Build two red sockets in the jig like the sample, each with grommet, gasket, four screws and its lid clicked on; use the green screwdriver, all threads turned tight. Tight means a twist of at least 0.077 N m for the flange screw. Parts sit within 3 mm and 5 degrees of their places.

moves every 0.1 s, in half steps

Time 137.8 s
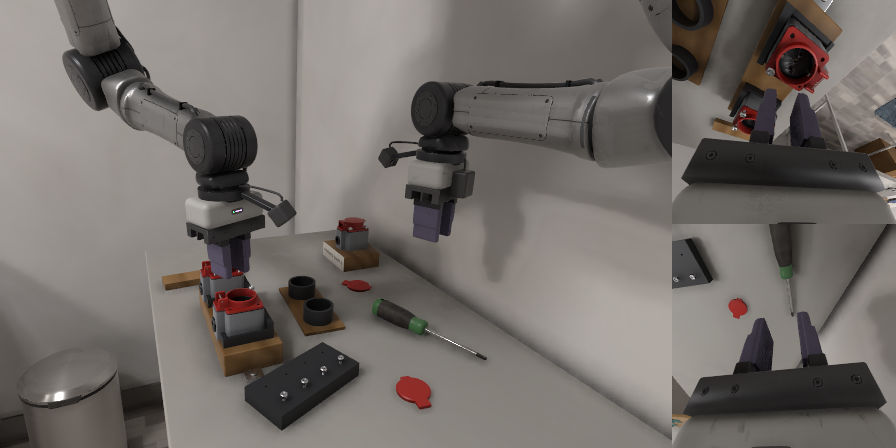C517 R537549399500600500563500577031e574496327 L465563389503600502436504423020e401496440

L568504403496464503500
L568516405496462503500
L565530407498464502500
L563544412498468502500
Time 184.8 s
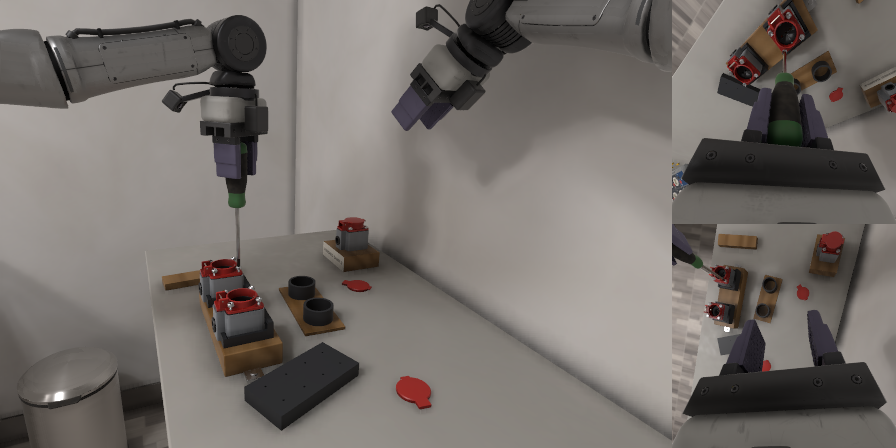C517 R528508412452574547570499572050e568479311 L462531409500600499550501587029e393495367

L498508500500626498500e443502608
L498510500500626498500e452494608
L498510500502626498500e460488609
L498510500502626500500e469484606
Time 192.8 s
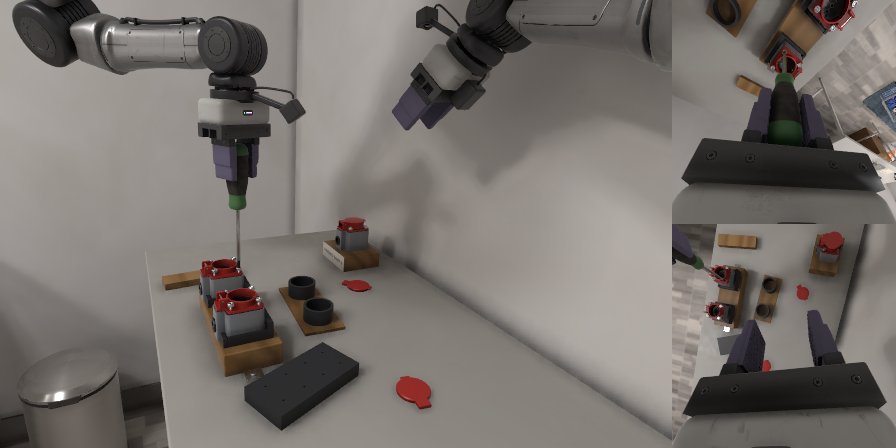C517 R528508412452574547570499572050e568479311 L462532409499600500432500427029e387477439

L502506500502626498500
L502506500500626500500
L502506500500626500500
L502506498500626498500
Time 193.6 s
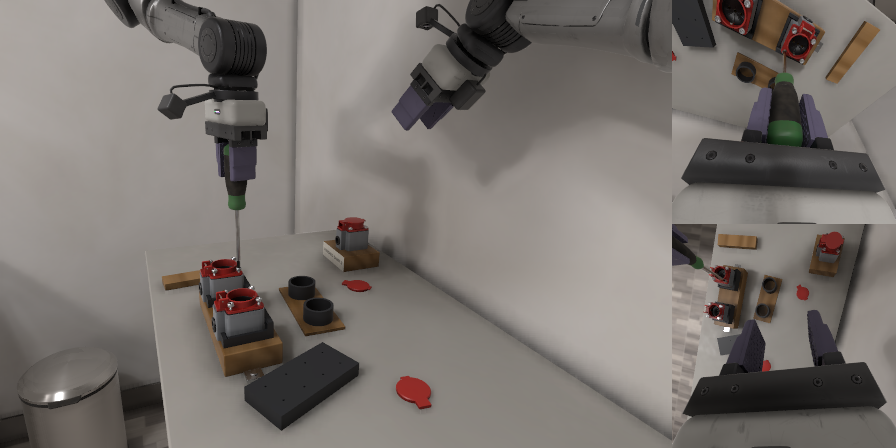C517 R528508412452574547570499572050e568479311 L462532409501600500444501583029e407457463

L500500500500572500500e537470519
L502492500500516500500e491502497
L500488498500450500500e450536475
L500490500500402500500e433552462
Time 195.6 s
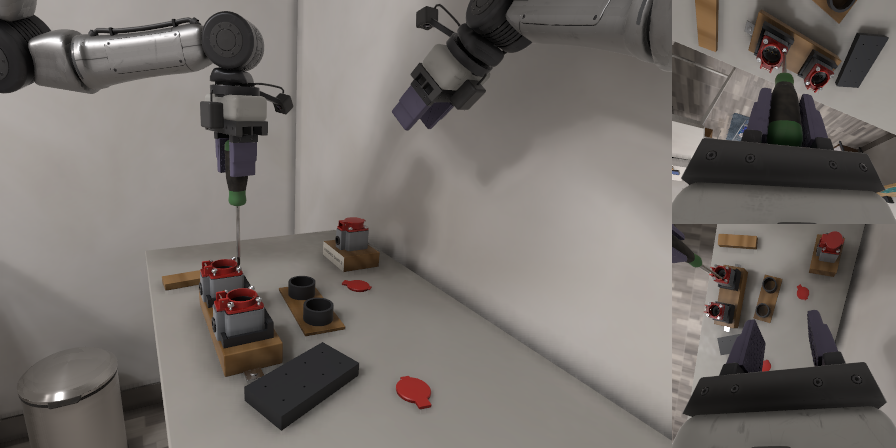C517 R528508412452574547570500572050e568479311 L462530409499600499574500433029e381490409

L500500500502376500500e506522408
L500500498500376500500
L502500500500378500500
L502500498500378500500
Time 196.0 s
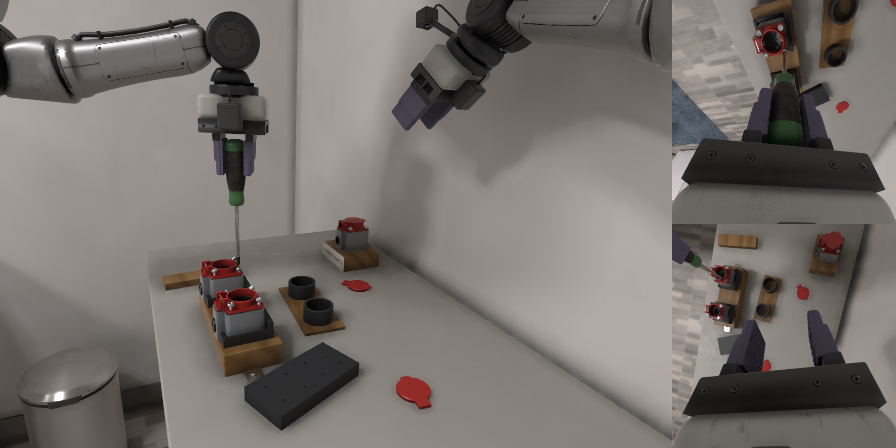C517 R528508412452574547570500572050e568479311 L462530409499600499599501516029e384494389

L502500500502376500500
L502500500502376500500
L502498500502378500500
L502498500500378500500
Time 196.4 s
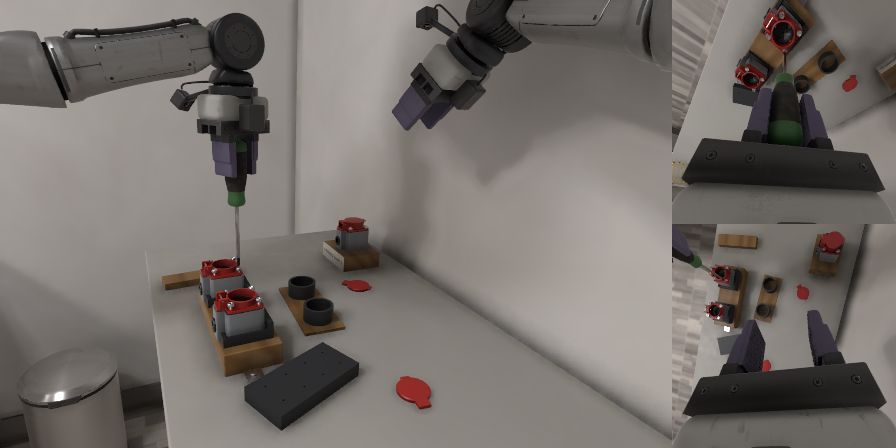C517 R528508412452574547570500572050e568479311 L462531409500600499558501581029e394495365

L502498502500376500500e579482397
L504500501502382500500
L502500502502422500500
hold
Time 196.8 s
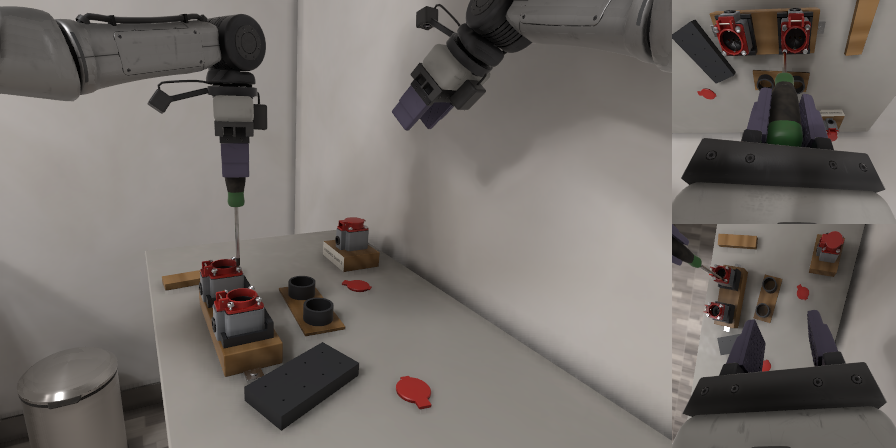C517 R528508412452574547570500572050e568479311 L462531409501600499474501596029e410490346

L503498504502496500500
L502498502500500500500
hold
L502498500
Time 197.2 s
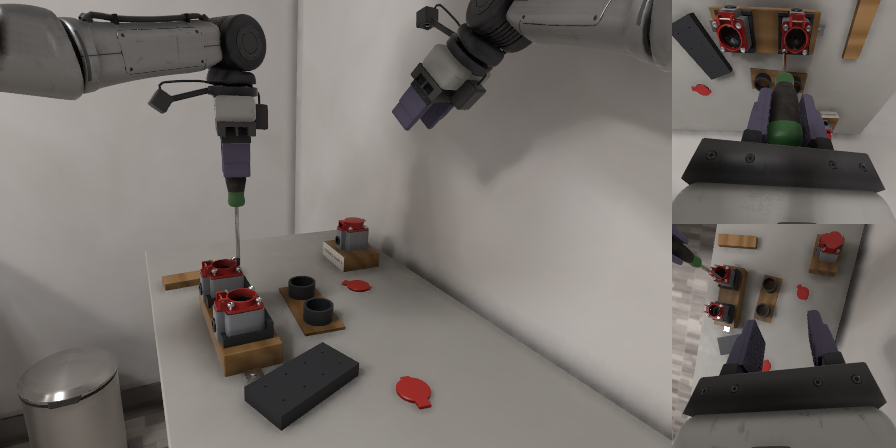C517 R528508412452574547570499572050e568479311 L462531409501600499471501596029e410490346

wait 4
L502498500
hold
hold
hold
L498510500500504500500
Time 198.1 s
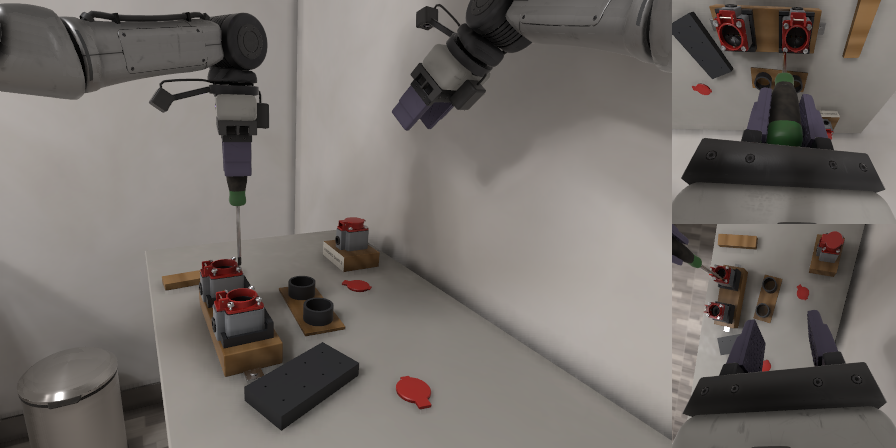C517 R528508412452574547570499572050e568479311 L462530409501600499472501596029e411490346

L498518500500516500500e478506515
L498516500502556500500e448516544
L500506500502596500500e427522576
L500508500500620500500
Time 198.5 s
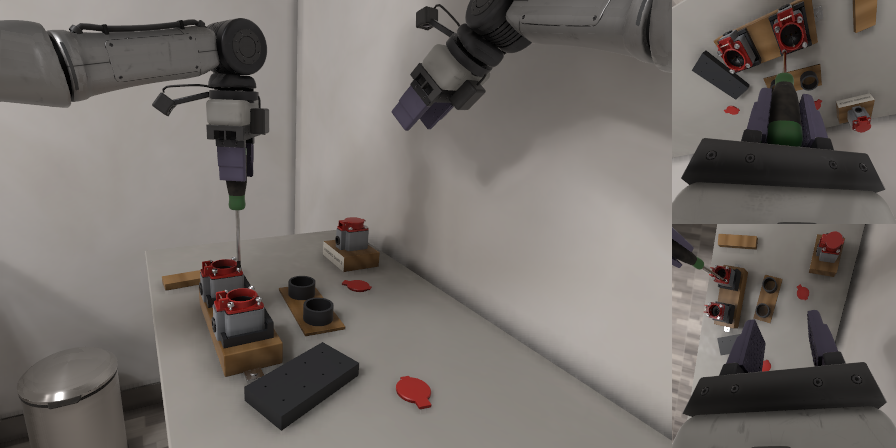C517 R528508412452574547570500572050e568479311 L462532409500600499519501598029e402493354

L498508500500624500500e423516603
L498508500502626498500e429508608
L498508498502626498500e438502611
L500508500502626500500e450496611
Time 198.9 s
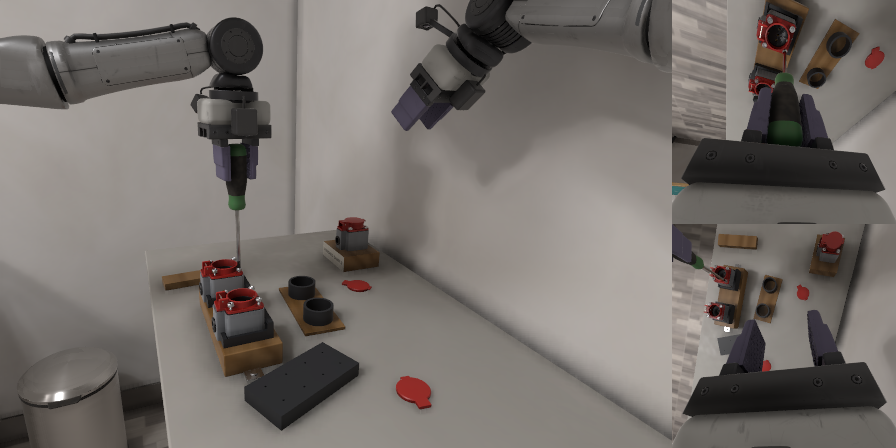C517 R528508412452574547570500572050e568479311 L462532409500600499583500556029e388495376

L500508500502624500500e462492609
L500508500500626500500e469486606
L500508500500626498500e477482603
L500508500500626498500e483478600
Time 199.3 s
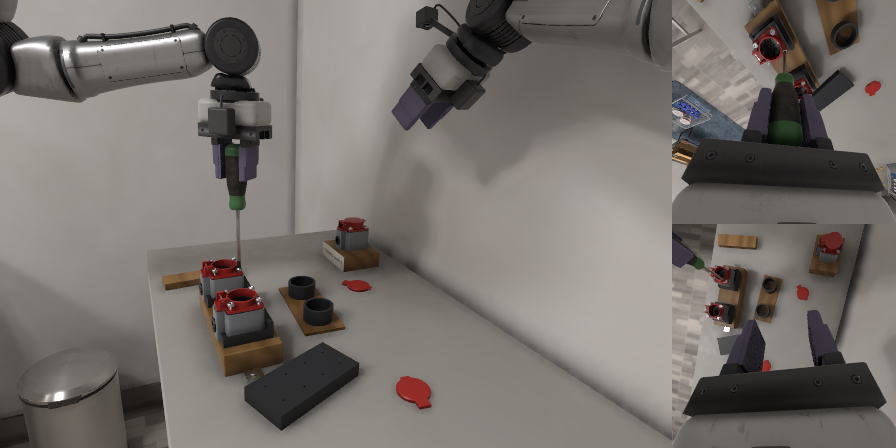C517 R528508412452574547570499572050e568479311 L462532409499600499591500460029e382493398

L500508500500626498500e490476597
L500508500500626498500e498472591
L500508500500626498500e503470589
L500508500502624498500e509468584
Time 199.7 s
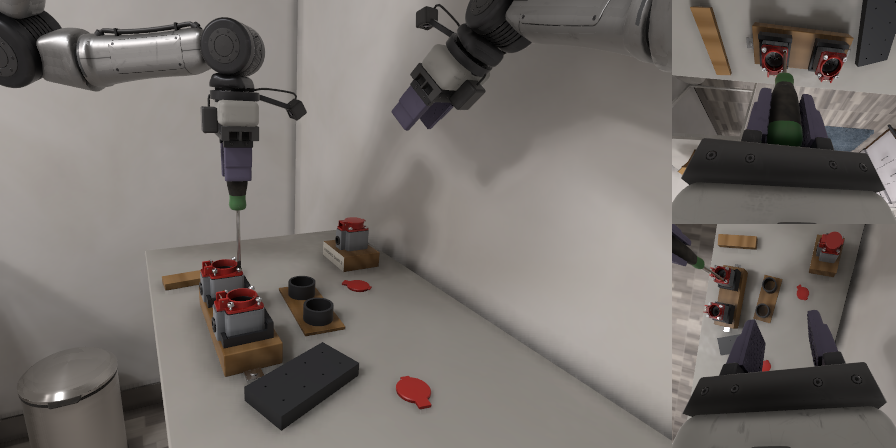C517 R528508412452574547570499572050e568479311 L462532409499600500525500403029e381487418

L500508498502624500500
L500508500500626500500
L500508500500626500500
L500508500500626500500
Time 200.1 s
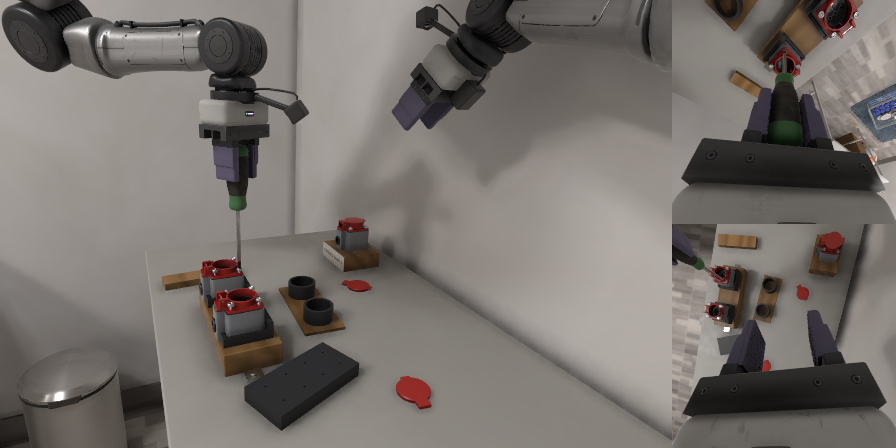C517 R528508412452574547570499572050e568479311 L462532409499600500450500414029e385480434

L500508498500626500500
L500508498500626500500
L500508498500624500500
L500508498500626500500
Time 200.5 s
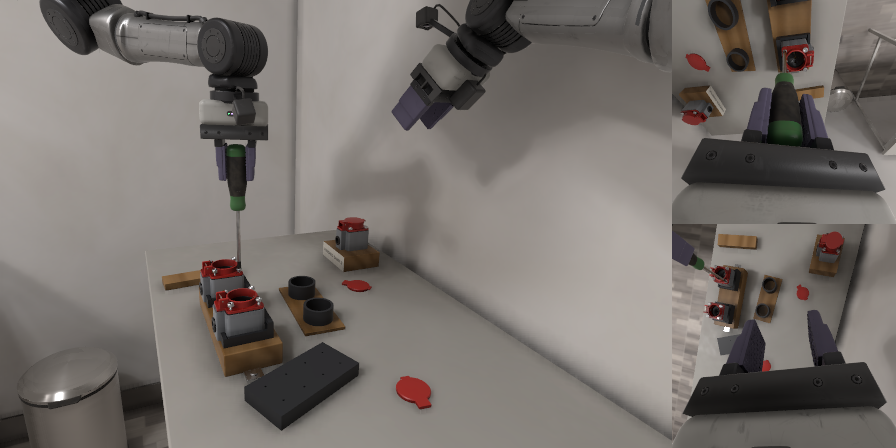C517 R528508412452574547570499572050e568479311 L462532409500600500400500497029e391472447

L500508498500626500500e550452561
L500508498500626500500e555450558
L498508498500626500500e560448552
L498508498500624500500
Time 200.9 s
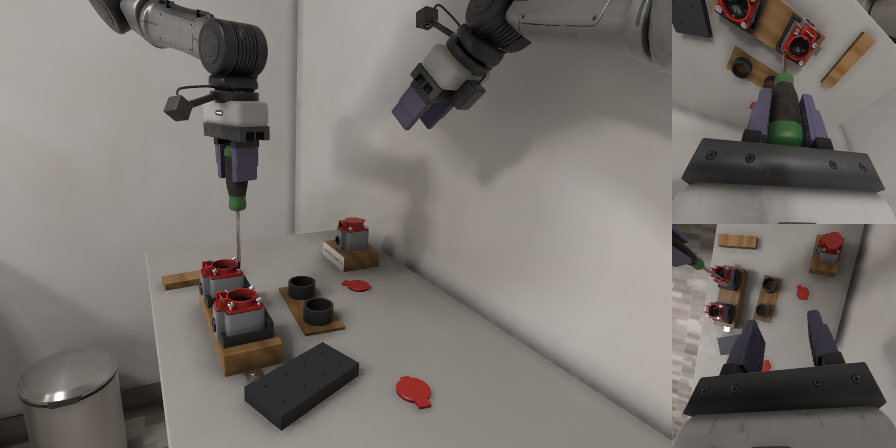C517 R528508412452574547570499572050e568479311 L462532409501600500435501576029e402462459

L498506498500616500500
L498500498502572500500
L498494498502516500500
L500490498500450500500
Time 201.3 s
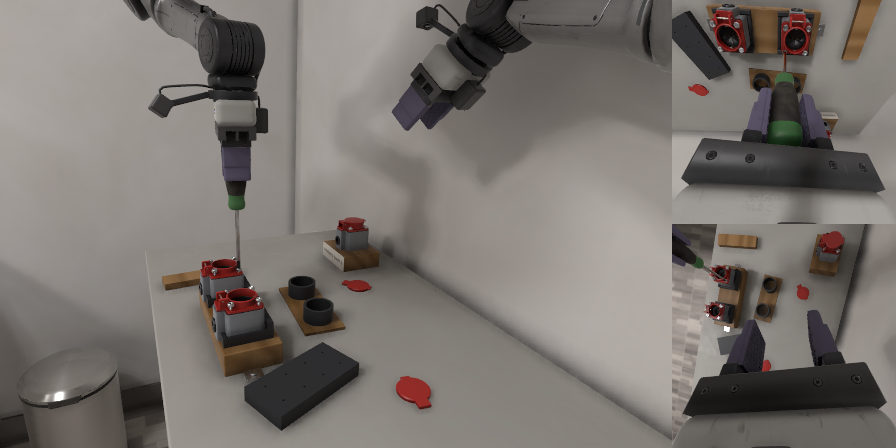C517 R528508412452574547570500572050e568479311 L462532409501600500470500595029e410455464

L502490500498404500500
L500494500500382500500
L498498500500378500500
L500500500500376500500
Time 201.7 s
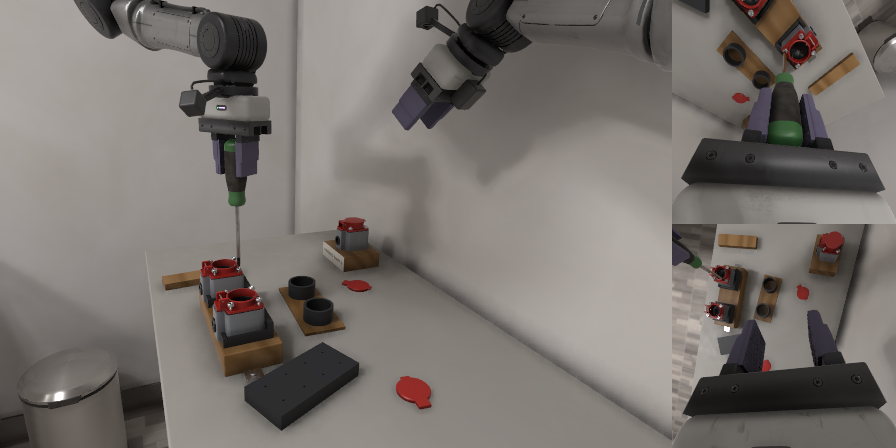C517 R528508412452574547570500572050e568479311 L462530409501600500407501537029e399464457

L500502500500376500500
L500502500502376500500
L498500500502376500500
L500500500500376500500
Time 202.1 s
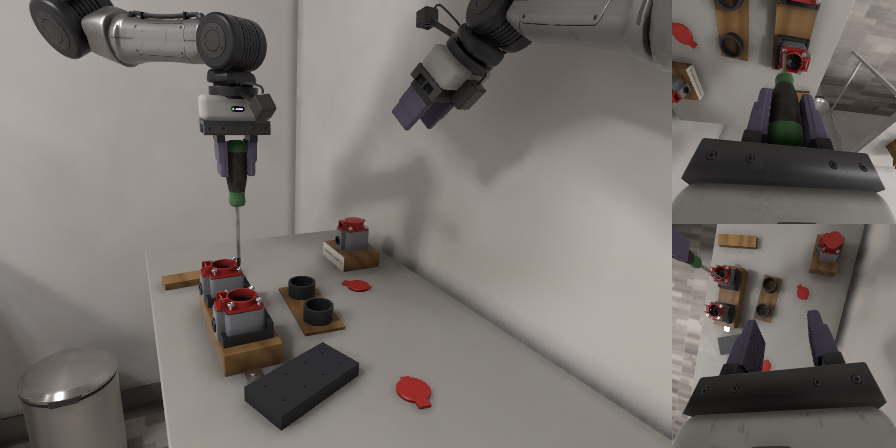C517 R528508412452574547570500572050e568479311 L462530409500600501413501450029e389474444

L500500500500376500500
L500500500500376500500
L500500500500376500500
L500500500500378500500
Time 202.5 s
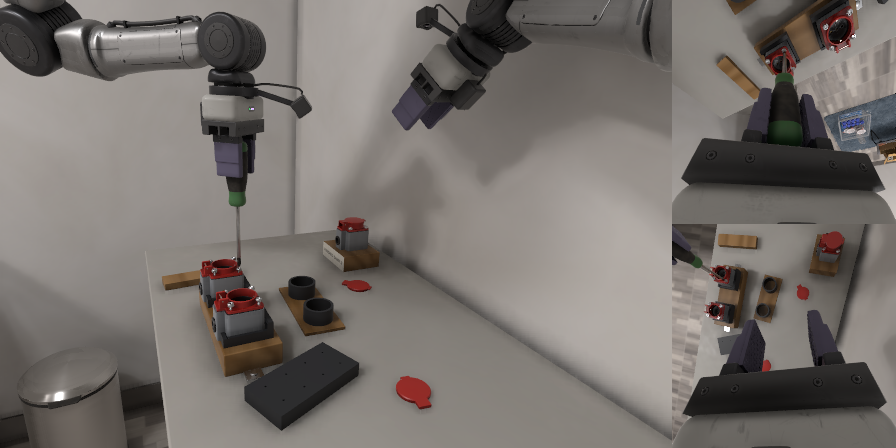C517 R528508412452574547570500572050e568479311 L462531409499600500485500401029e383483429

L500500498500378500500e487532427
L500500498500376500500
L500500500500376500500
L500502500500376500500
